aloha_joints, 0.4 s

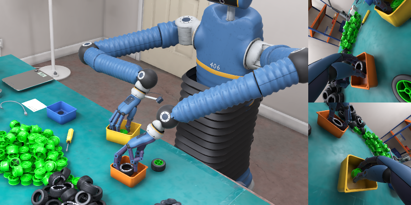R joints 84 35 -79 122 -136 100 -90, 653 -49 37, -3 1 -100, 98 -19 -3, 30, tips 15 44 143, 23 89 142, 6 89 142, -10 99 137. L joints -52 144 45 103 -103 27 -157, 818 170 43, 18 18 -97, -65 76 2, 49, tips 16 -51 143, 25 -114 141, 6 -114 142, -9 -28 62. Torso joints 222. Camera 1682 962 979, -66 -57 -49, -68 73 7
[-0.904, 2.516, 0.784, 1.804, -1.796, 0.476, -2.747, 0.42, 0.016, -0.051, 0.143, 0.025, -0.114, 0.141, 0.006, -0.114, 0.142, -0.009, -0.028, 0.062, 1.469, 0.613, -1.377, 2.133, -2.368, 1.750, -1.567, 0.26, 0.015, 0.044, 0.143, 0.023, 0.089, 0.142, 0.006, 0.089, 0.142, -0.010, 0.099, 0.137, 0.222]

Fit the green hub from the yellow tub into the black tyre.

[-0.837, 2.462, 0.849, 1.804, -1.548, 0.529, -2.864, 0.29, 0.022, -0.090, 0.127, 0.024, -0.093, 0.144, 0.006, -0.092, 0.143, -0.009, -0.028, 0.062, 1.510, 0.607, -1.342, 2.136, -2.310, 1.786, -1.578, 0.13, 0.019, 0.071, 0.136, 0.022, 0.074, 0.141, 0.007, 0.073, 0.140, -0.011, 0.099, 0.138, 0.223]
